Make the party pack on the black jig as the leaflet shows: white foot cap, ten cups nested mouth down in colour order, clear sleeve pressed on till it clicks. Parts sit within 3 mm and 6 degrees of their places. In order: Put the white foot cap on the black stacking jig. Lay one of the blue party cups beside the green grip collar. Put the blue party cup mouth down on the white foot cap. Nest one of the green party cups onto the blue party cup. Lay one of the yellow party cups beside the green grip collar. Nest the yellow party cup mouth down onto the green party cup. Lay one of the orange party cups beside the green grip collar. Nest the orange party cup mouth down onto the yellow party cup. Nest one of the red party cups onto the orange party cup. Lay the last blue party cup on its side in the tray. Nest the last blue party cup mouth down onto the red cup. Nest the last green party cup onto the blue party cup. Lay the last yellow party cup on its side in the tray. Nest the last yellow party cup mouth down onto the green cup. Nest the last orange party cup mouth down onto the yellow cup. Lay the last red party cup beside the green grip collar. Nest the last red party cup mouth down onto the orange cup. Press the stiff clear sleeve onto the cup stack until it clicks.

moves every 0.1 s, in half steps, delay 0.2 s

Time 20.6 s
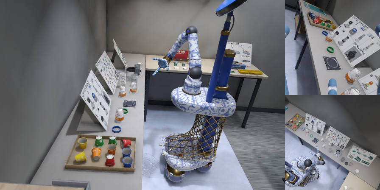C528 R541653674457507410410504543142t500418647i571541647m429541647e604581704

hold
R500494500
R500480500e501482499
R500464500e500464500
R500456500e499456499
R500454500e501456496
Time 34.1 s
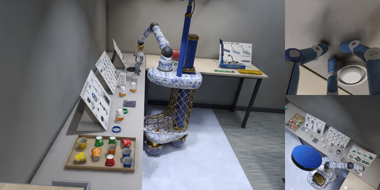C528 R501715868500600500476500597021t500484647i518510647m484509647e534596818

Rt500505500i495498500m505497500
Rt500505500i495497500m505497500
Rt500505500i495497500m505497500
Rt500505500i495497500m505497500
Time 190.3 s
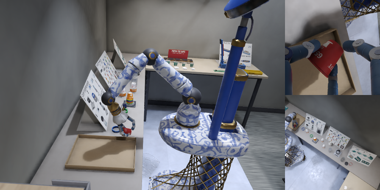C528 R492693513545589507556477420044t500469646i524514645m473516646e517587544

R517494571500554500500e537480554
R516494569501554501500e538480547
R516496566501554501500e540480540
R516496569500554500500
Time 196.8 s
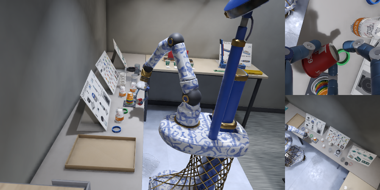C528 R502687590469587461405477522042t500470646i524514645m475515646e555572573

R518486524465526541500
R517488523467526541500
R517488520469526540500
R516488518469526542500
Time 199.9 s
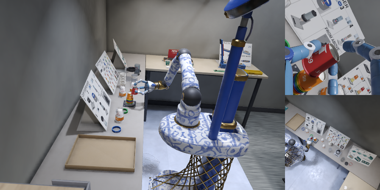C528 R493676622406502467470452583042t500470646i524514645m475515646e574604607

R475522528
R487534516
R496540507
R499544501
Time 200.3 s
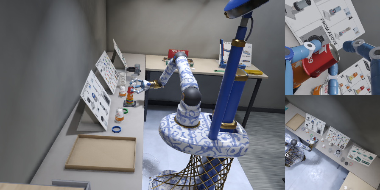C528 R487681629405502468471452583042t500470646i524514645m475515646e570612610

R500540500
R500530500m501497499
R500518500t500501500m500499500
R500510500t500499500m499500500
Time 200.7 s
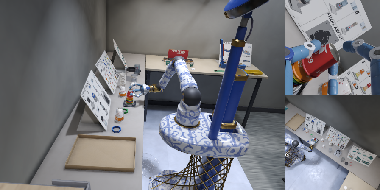C528 R487690629405502468471452583042t500470646i524514645m475516646e570619613

Rt500498500i501501500m499500500
Rt500498500i502501500m499500500
Rt500498500i503502500m498501500
Rt500497500i504502500m497502500
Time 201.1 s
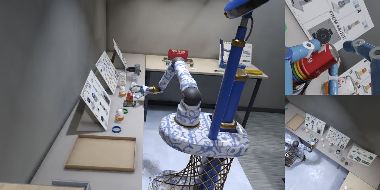C528 R487690629405502468471452583046t500467647i525515645m473517647e569620613

hold
Ri503501501m497501500
Rt500499500i503501501m498500500
R499494499
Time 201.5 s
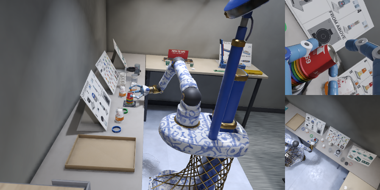C528 R487690629405502468471452583053t500465647i528517646m470518647e569620613

R499486499
R500472497503498500500i501501500
R500460497504498499500t500498500i502502500m498501500
R494456492513492496500t500493500i507504500m493504500
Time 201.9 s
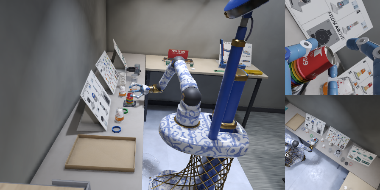C528 R487686629405503468471451582055t500464647i531518646m469518647e570617612

R487458484523486492500t500488500i511506500m489506500
R483470480534480489500
R480482475541474487500
R479488473544472484500
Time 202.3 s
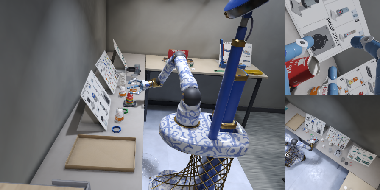C528 R485679625409514460461440570076t500453647i540523646m460523647e567606607

R480490472545470483500t500499500
R480492472547470484500
R480494472545470486500
R479492470545468486500
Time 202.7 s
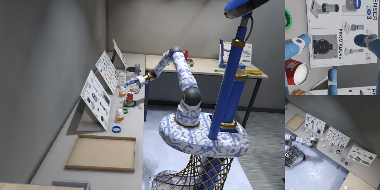C528 R480678618424542450439427531081t500451647i542524646m458524647e559596600

R479490470545468486500
R479492470545468486500
R477492469545468486500
R477492469544468487500
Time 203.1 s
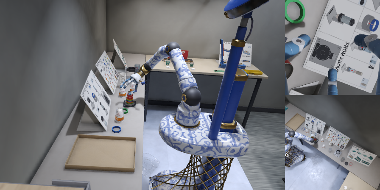C528 R477677612440563451430429494081t500451647i542524646m458524647e552588590

R479492467544466490500
R477492469544466490500
R479492470544466490500
R479492470545466492500
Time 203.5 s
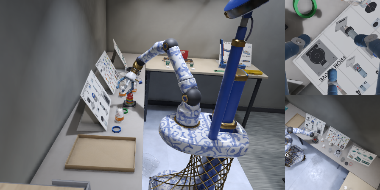C528 R472676605458584465433446450081t500451647i542524646m458524647e546580579

R479492470544466493500
R479494470542464492500
R480496469542462492500
R480494469542462494500
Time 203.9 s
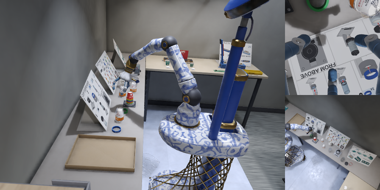C528 R468676600469593482446467422081t500451647i542524646m458524647e542575567

R483494469541462496500
R484494470535464496500
R484494473530470496500
R490496482521478499500
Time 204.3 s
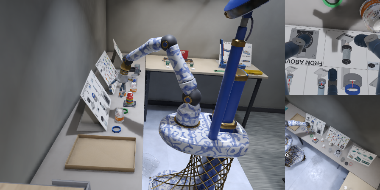C528 R464675594475597503472495404081t500451647i542524646m458524647e541571557

R492496489514486500500
R497498494
R499500499501498499500
hold
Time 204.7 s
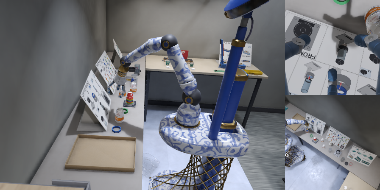C528 R463674591475596511483507402081t500451647i542524646m458524647e540570553

R500500500500500500500
hold
B499498500
B496494500
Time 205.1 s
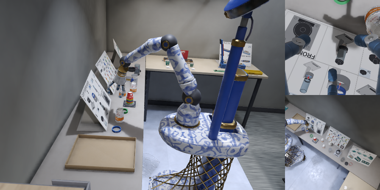C528 R463674591475596511484507402081t500451647i542524646m458524647e540570553

B493489500
B490484500
B487480500
B484476499
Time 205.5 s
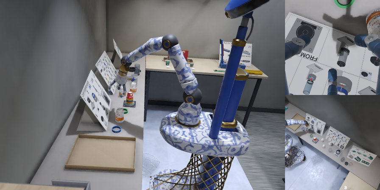C528 R466674596475596511484507402081t500451647i542524646m458524647e543570557

B481472499
B479468500
B477465500
B475463500
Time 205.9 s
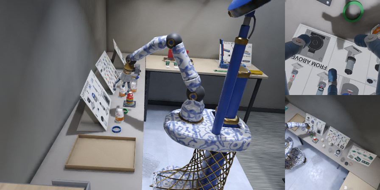C528 R474674607475596511484507402081t500451647i542524646m458524647e551570569

B474461500
B473459499
B473459499
B473459500
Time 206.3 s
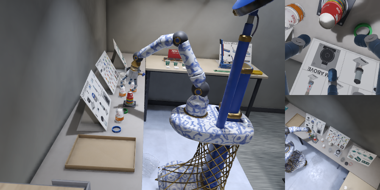C528 R487674627475596511483507402081t500451647i542524646m458524647e563570586

B473459500
B474460499
B475462499
B476464500
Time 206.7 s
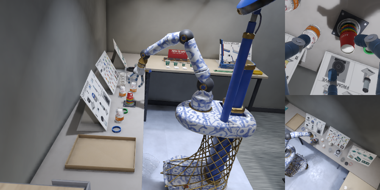C528 R498674643475596511483507402081t500451647i542524646m458524647e576570604

B478467500
B480469500
B483473499
B485477499
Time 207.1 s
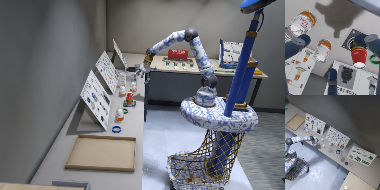C528 R509674657475596511483507402081t500451647i542524646m458524647e586570619

B487482500
B491486500
B494491500
B497495500
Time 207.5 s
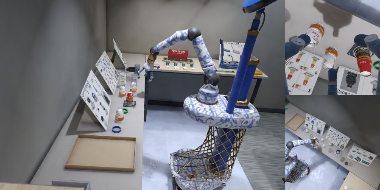C528 R515674666475596511483507402081t500451647i542524646m458524647e592570627

B500494500
B502486500
B504474500
B506463500
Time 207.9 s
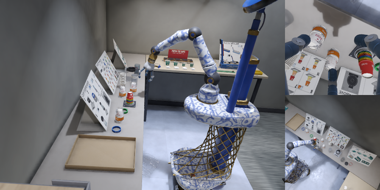C528 R515674669475596511483507402081t500451647i542524646m458524647e592570631

B507455500
B508449500
B508447500
B508450500
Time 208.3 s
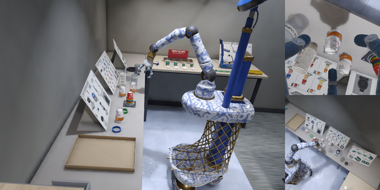C528 R512674692475596511483507402081t500451647i542524646m458524647e590570651

B507454500
B506461500
B504472499
B502485500
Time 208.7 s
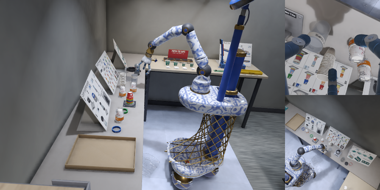C528 R510674711475596511483507402081t500451647i542524646m458524647e587570671

hold
hold
hold
hold
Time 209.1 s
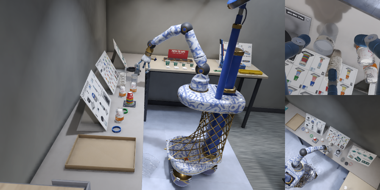C528 R509674713475596511483507402081t500451647i542524646m458524647e587570674

hold
hold
R500500500500504500500t500501500i498499500m501499500
R501500501499508501500t500503500i496498500m504498500
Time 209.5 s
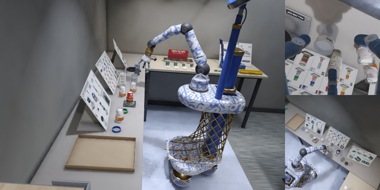C528 R509674713475596511483507402081t500451647i542524646m458524647e587570674

R501500501496516501500t500502500i498499500m502499500
R501498501494524503500t500503500i497498500m503498500
R500500500494526503500t500504500i496498500m504498500
R503500500494524503500t500501500i500500501m501500500
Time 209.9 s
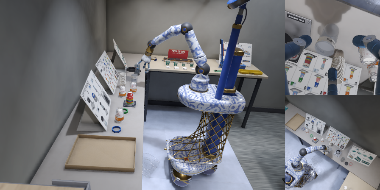C528 R510674713475596512469504405074t500454647i539522646m461523647e586570674

R501500501494518503500i501501500
R500500500497512503500
Rm499500500
hold
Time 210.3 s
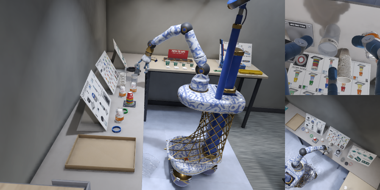C528 R510674713475596512458500409073t500455647i538522647m462522647e586570673

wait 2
R501500501
R503498503
hold
R500500500
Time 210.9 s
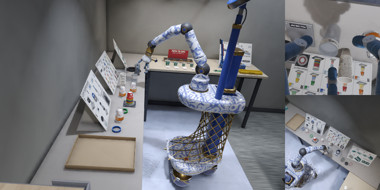C528 R510674714475596512458500409073t500455647i539523646m462522647e586570673

hold
hold
R492504503499500499500
R480508506497500494500
R460518508496500490500
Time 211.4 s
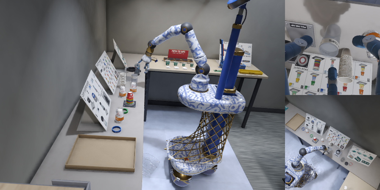C528 R510674714475596512458500409073t500455647i539523646m462522647e585571673

R445526513494500489500
R439536516494500489500
R443542514496500490500
R460548508499500493500
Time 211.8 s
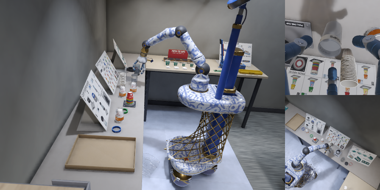C528 R499680716484598507458500409073t500455647i539523646m461522647e573581678

R479552504499500496500
R492546503
R497538503t500503500i498499500m503499500
R500526500t500505500i496497500m504497500
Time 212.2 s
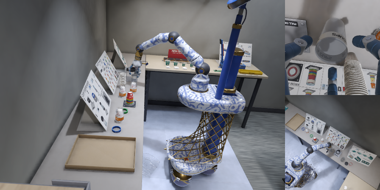C528 R493691718488599506458500409073t500455647i539523646m461522647e565591681

R501516499t500505500m504497500
R500506500t500505500i496498500m505497500
Rt500505500i496498500m505498500
Rt500505500i496498500m505498500
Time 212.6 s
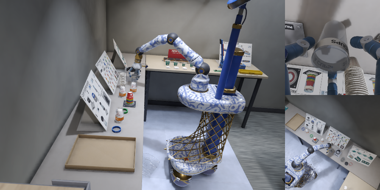C528 R493695718488599506458500409063t500461647i535520646m466519647e564593682

Rt500502500i496498500m501500500
Rt500500499i496498500
R500500500i496498500
Rt500512497i489493497m514491496
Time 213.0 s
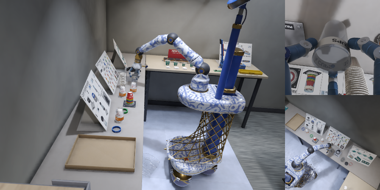C528 R493695718488599506458500409058t500463647i531518647m468520647e564593682

Rt500522493i477487490m526484489
Rt500530489i468481483m535479481
Rt500528489i468482483
hold
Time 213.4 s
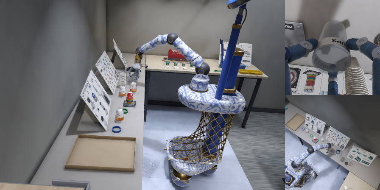C528 R493695718488599506458500409053t500466646i529517646m470519646e564593682

Ri468482483
R500498500
R500494500
R500486500
R501470499
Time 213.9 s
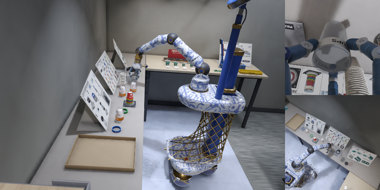C528 R493694718488599506458500409053t500466646i529517646m470519646e564593682

R501454496
R497436483500496500500
R494422469500492503500
R492416446500486503500
